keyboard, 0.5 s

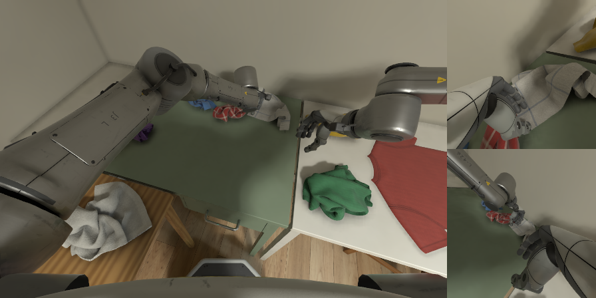R 247 459 369, -26 97 -2, -5 0 100, 40, tips 14 23 134, 25 79 135, 6 79 135, -11 80 132. L 139 586 654, 0 100 -1, -46 0 -89, 26, tips 15 -29 135, 25 -71 135, 6 -72 135, -11 -72 131. Base. Head 0 53. Camera 1394, 0 80 59, 100 0 0

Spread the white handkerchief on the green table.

R> x1 L> d1 f13 s1 x1
